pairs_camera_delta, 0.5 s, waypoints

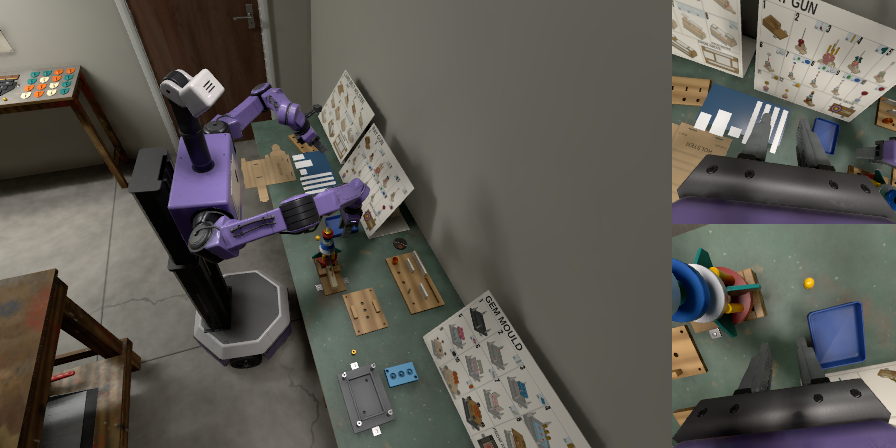R 31 24 1345, -19 65 73, -24 -75 61, 36. L -61 -307 1361, 47 33 82, 45 71 -55, 37. Base. Camera 1171, 4 -63 -78

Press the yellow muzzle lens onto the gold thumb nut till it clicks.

R: position x=-105 y=+14 z=+77 rotation rx=+2.4 ry=+10.1 rz=-1.3 | L: position x=+0 y=+0 z=+0 | base forward=+0 left=+0 turn_left=+0.0
